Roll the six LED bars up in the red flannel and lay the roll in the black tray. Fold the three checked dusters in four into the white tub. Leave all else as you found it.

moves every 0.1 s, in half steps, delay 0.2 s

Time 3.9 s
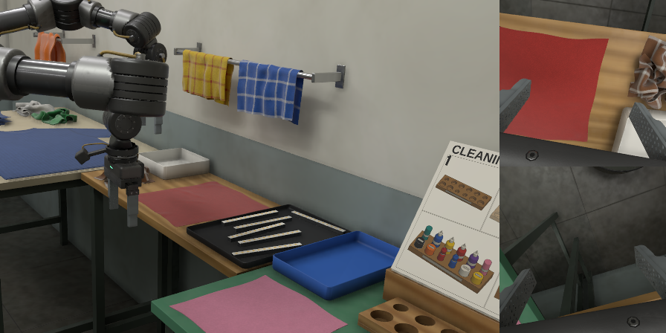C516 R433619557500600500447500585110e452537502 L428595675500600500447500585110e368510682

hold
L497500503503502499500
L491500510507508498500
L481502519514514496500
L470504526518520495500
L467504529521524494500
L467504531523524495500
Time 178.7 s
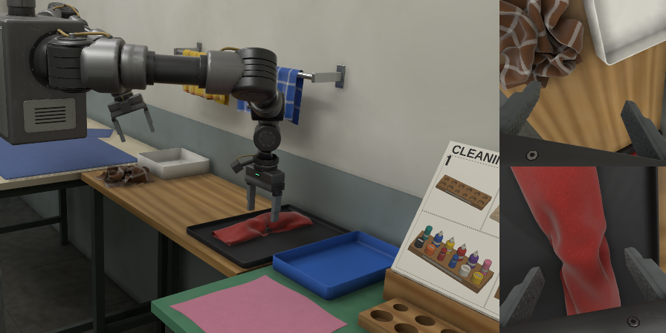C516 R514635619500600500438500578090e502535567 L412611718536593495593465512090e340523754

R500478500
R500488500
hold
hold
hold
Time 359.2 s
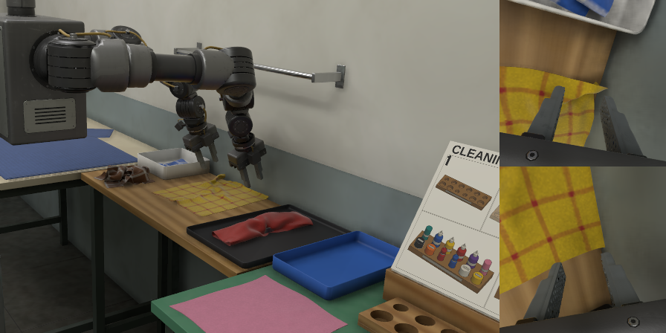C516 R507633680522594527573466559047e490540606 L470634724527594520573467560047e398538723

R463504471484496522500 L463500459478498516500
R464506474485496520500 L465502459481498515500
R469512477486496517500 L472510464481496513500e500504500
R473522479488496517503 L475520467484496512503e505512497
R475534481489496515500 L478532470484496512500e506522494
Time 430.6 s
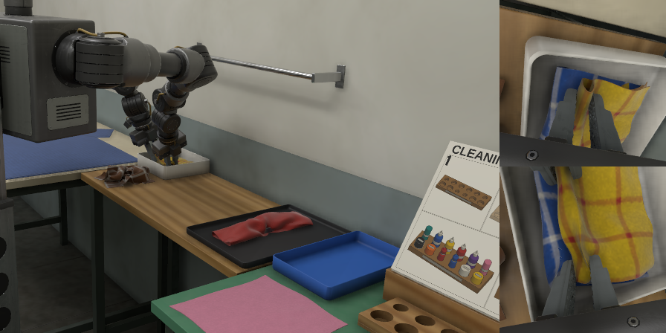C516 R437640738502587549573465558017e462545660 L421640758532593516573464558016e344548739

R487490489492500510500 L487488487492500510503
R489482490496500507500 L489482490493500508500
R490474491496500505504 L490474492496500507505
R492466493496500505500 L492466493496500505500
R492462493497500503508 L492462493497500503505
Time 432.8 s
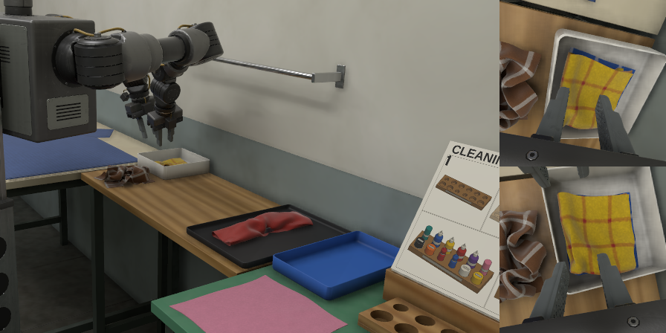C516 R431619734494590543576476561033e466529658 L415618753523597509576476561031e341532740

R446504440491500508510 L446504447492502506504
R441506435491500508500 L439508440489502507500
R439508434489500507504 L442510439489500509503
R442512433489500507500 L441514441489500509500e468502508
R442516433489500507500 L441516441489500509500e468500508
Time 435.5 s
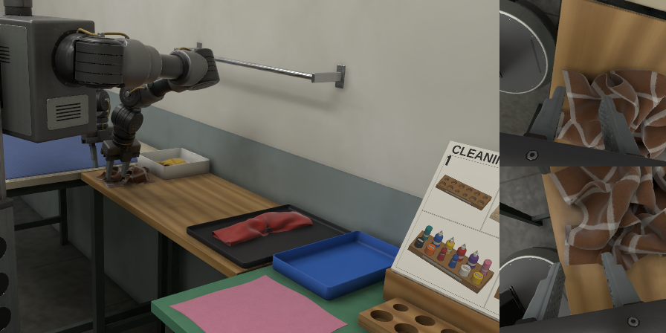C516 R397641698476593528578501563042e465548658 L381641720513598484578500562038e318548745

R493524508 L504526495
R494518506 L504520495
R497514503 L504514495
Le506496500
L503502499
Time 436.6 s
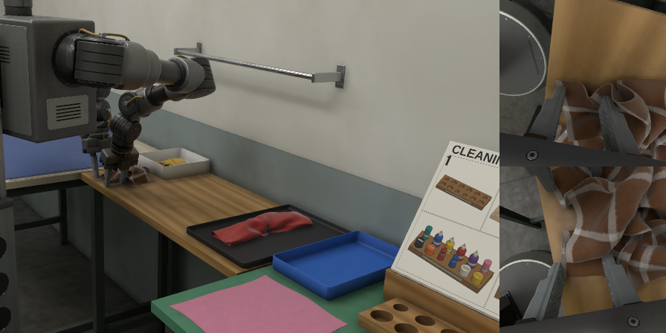C516 R395647700476593529578500562042e463553659 L382647719513598484578500562038e321551744

L501508498
R500502500500500500497 L500506500
R500504500 L501508498
R500504500500500500490 L501508498498500499492
L500506500
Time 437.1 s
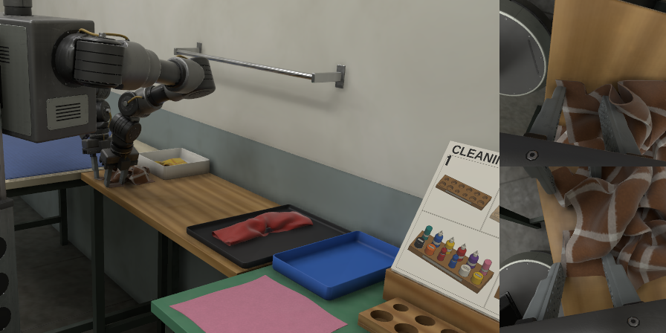C516 R395647700477593529578500562039e462553659 L382648719513598484578500562038e321551744

L500506500
hold
R497504501497500501492 L500506500500500500492
hold
hold
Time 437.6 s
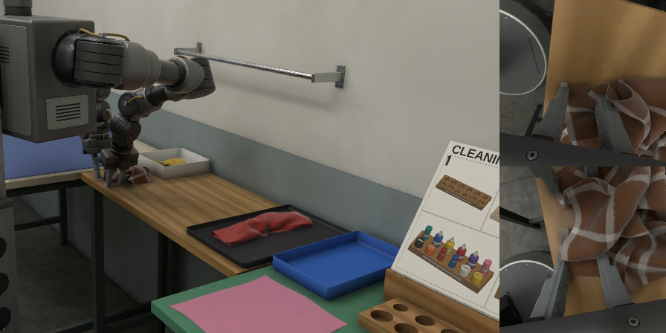C516 R395647700477593530578500562024e462553659 L383648719513598484578500562023e321552744

R500504500
R500504500500500500492 L498506499500500500492
hold
hold
hold
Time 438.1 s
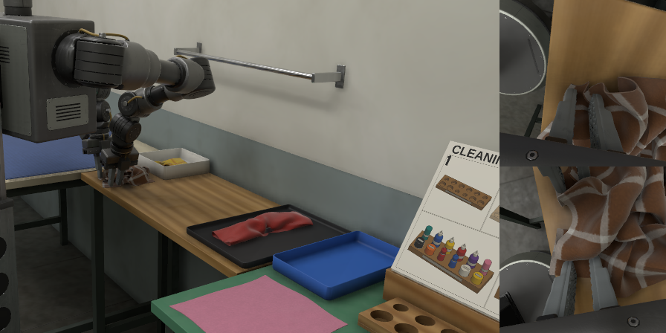C516 R395647700477593529578500562016e462553659 L383648719513598484578499562015e321552744

R498506499
hold
R500504500499500502493 L498508499499500502494
hold
L498506499499500502494
R498506499498500499497
hold
R498504499498500499507 L498506499500500500497
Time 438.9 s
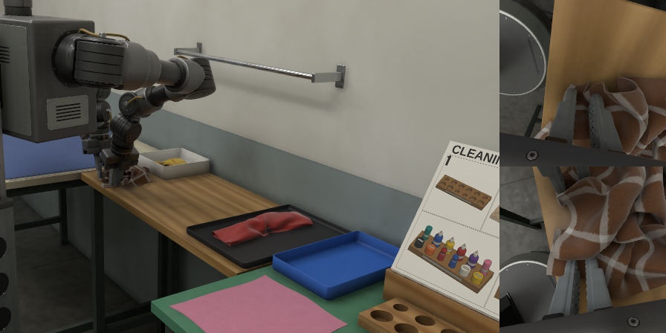C516 R396647700476593530578500562002e462553659 L383648719513598484578500562010e321552744

hold
L498508499
R500506500 L498508499498500499504
L498506499
R500506500500500500491 L498506499499500502495
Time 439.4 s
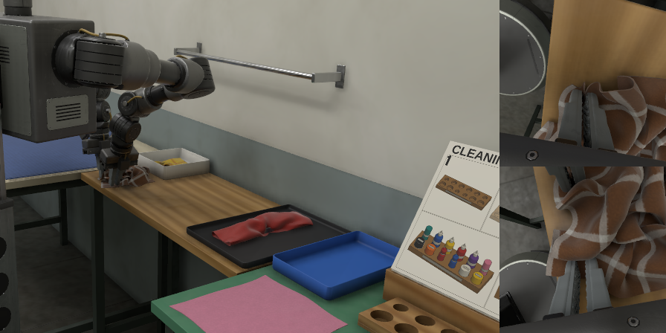C516 R395647700477593529578500562008e462553659 L383648719513598484578499562004e321552744

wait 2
L498508499
R500504500
hold
R500506500 L500506500
hold
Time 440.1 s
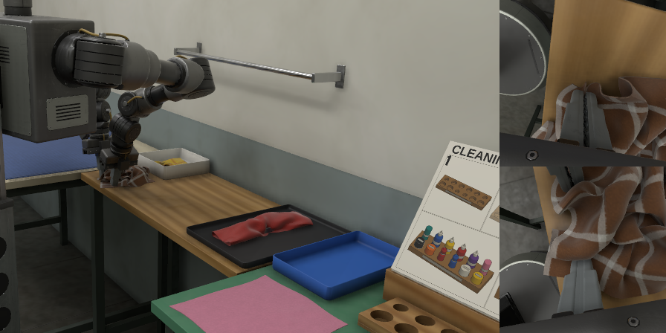C516 R395647700477593529578500562000e462553659 L383648719513598484578500562002e321552744

hold
R499506497
R497506495
R495506490
R494506487
R492506485
R492506487
R493506489
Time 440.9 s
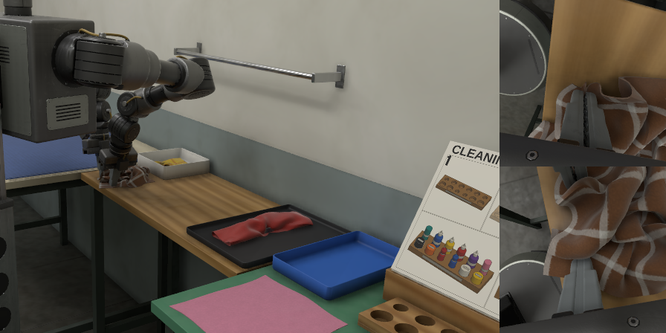C516 R394647698477593530578500562000e462553659 L383648719513598484578500562002e321552744

R496506492
R497506495
hold
hold
hold
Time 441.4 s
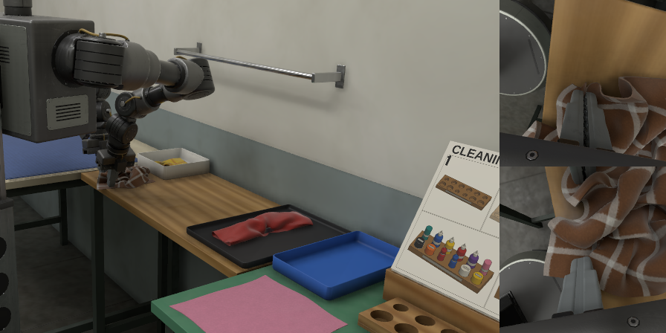C516 R393647697477593530578500562000e462553659 L383648719513598484578500562002e321552744

hold
R502498494
R505492491500500500510
R508482488499500502507
R511474487500498500508
R511476487503492497500
R508484490509486492500
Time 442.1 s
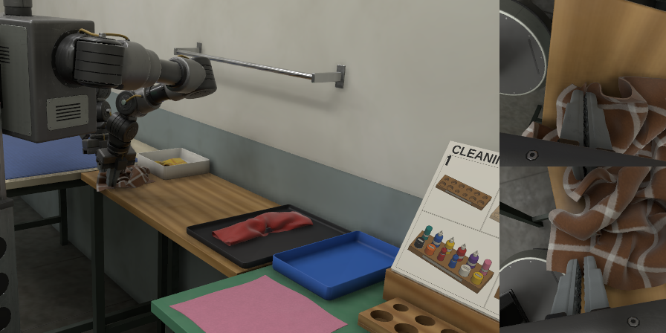C516 R395644694476593529578500562008e464551658 L383648719513598484578500562002e321552744

R504490489513480487504
R499490489516476484508
R494492487516474484500
R490494484518474485503
R490496484518474485500
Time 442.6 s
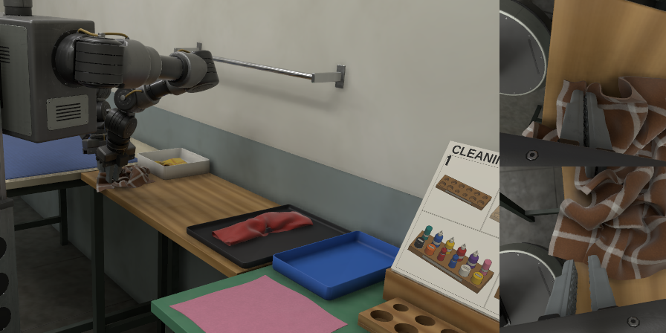C516 R395641692480591535566486573014e464547659 L383648719513598484578500562002e321552744

R490496486518474485504
R489496488516474482500
R489498488516474482503
R490498491518474485500
R490500492518474485500
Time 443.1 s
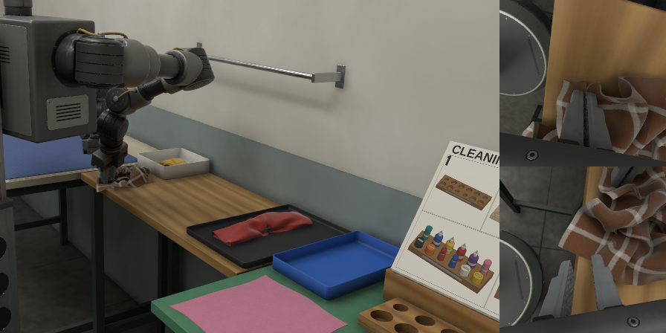C516 R393640688484588544546467582024e459546661 L383648719513598484578500562002e321552744

R492500493518474485500e481502506
R491502495518474485504e480498508
R491502495518474485500e486506504
R489502496516474484503e494522498
R489502496516474484500
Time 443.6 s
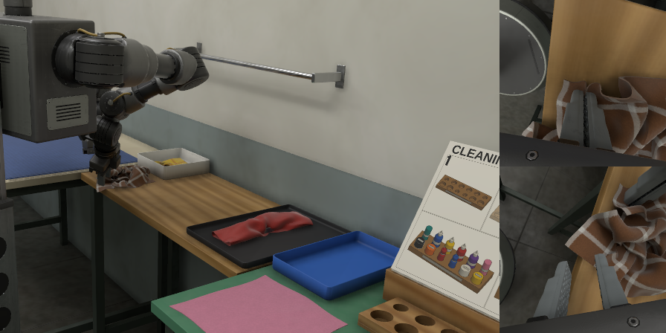C516 R390640687484583554522450584028e456547663 L383648719513598484578500562002e321552744

R490502499518474483500
R490504499518474483500e507532492
R490506499518474485504e521540482
R490506499518474485500e523536482
R489506501517476487500
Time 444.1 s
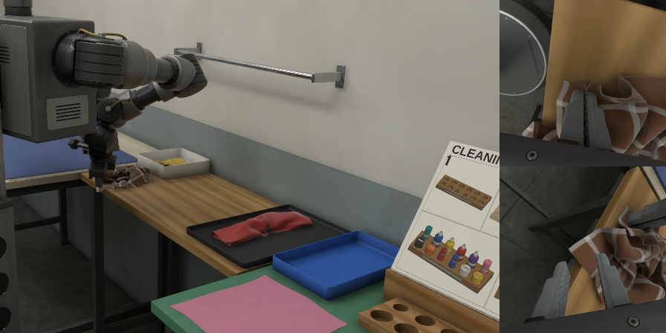C516 R388640686483577561497437578035e457554661 L383648719513598484578500562002e321552744

R489504501514480488500
R493504502509486490500
hold
hold
hold
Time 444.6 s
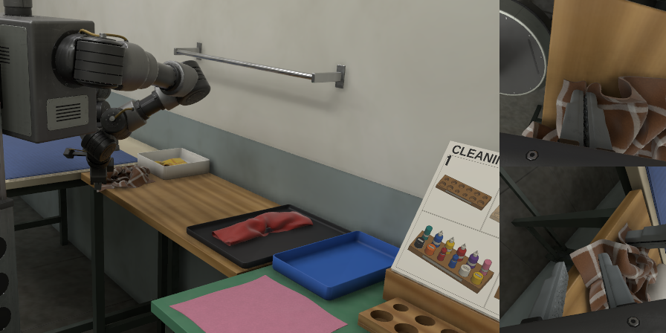C516 R386641686480572566480431569035e457556660 L383648719513598484578500562002e321552744

R499504504
R499510510500498500500
R497516516
R496520520
R496524520502500501500
R496524520
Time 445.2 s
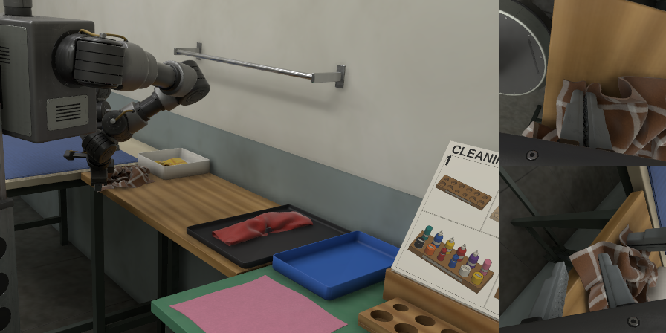C516 R385643688480572566479431569035e457557661 L383648719513598484578500562002e321552744

R497524522
R498524520
R497520516
R499514510
R498506506
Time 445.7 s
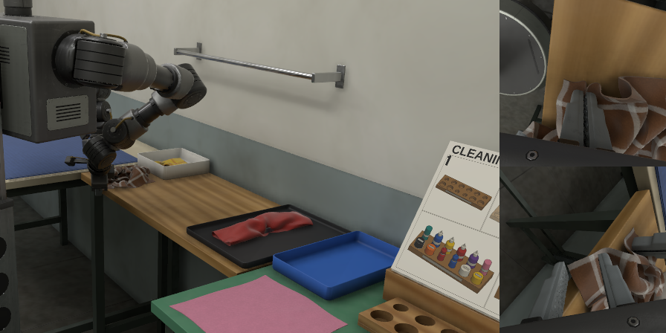C516 R385649693480572567479430569035e454560661 L383648719513598484578500562002e321552744

hold
hold
hold
R500500500500500500465
hold
hold
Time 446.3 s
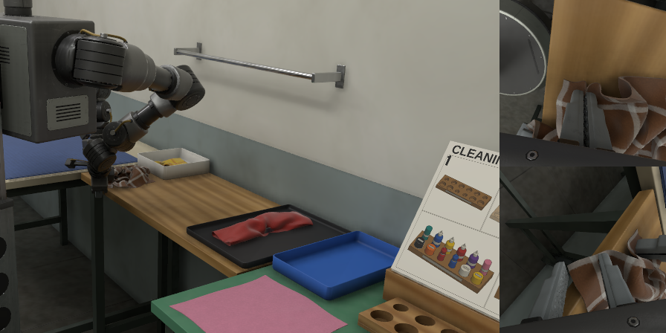C516 R384650694480572567479430569035e454560661 L383648719513598484578500562002e321552744

hold
hold
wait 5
R501502503
hold
hold
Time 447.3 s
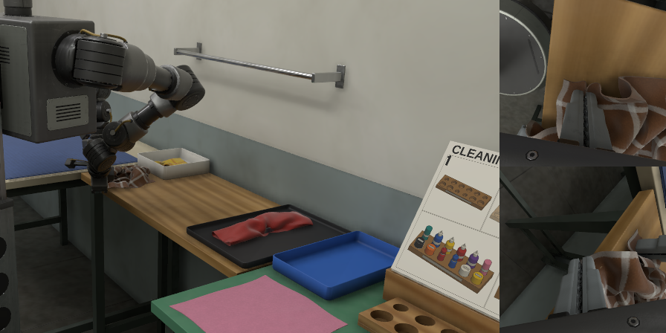C516 R384650694480572567479430569002e454560661 L383648719513598484578500562002e321552744

hold
R501494498 L497504501
R501486496 L496500501
R502474492 L494492500498500499500
R505466491497502501500 L494482498
R508456488496504505500 L496470499501498498500
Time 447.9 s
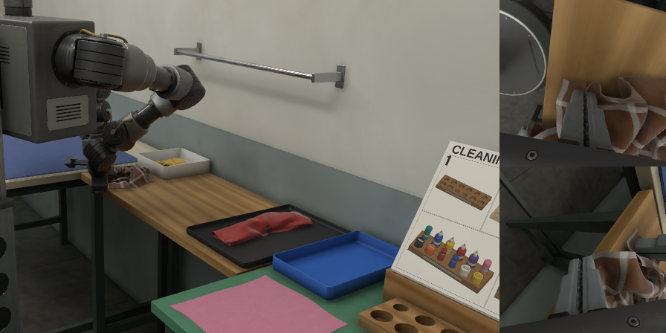C516 R384649693480572567479430569002e455559661 L382648719513598484578500562002e320551744

R514448488494508511500 L499464497503496499500
R525440487491510516500 L499454496505494497500
R534434486489512522500 L499446496505494497500
R542428486488514523500 L499438496505492497500
R547426486488514523500 L502434494503492497500
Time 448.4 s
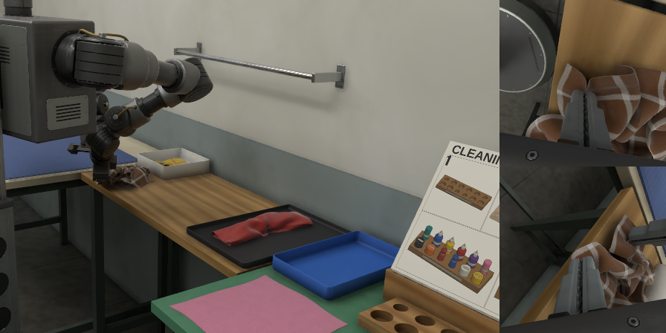C516 R388637691477573564488432573002e464550658 L382639718515598486576498564002e317546745

R548424488489514522500 L502434492506492496500e492450504
R551424487489514522500 L502434492506492496500e497452503
R551426487488514523500 L502436492506492496500
R553426486488512523500 L503436490505492497500
R556426484488512523500 L503436490505492497500
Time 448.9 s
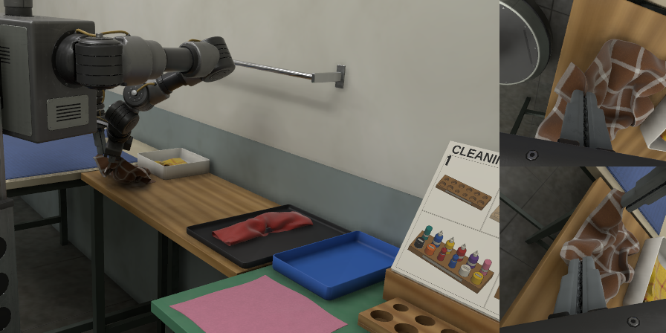C516 R399619687471574560510439579002e480533648 L382624717519598492572492569002e316535746

R558424483489512522500e562430419 L504436489506490496500
R557424485489514522500e558430414 L506436489506490496500
R555424486489514522500e550432411 L506434489506490496500
R553426486489514522500e544442409 L506434489506492496500
R552428488489512522500e538452409 L506436487506492496500
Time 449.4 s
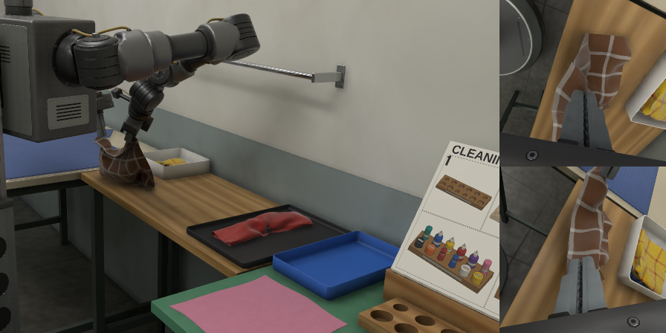C516 R413601684463573557529451582002e494517629 L383608715523597498566486574002e316525745

R550428489488512523500e534458408 L506438487508490496500
R547428492488514523500e527460412 L508436488508490496500e514428483
R543428491488514523500e521466416 L508436488508490496500e514416477
R540432492489514522500e517472423 L506438489506490496500e508422475
R532446493492510518500e511480440 L504452489503492497500
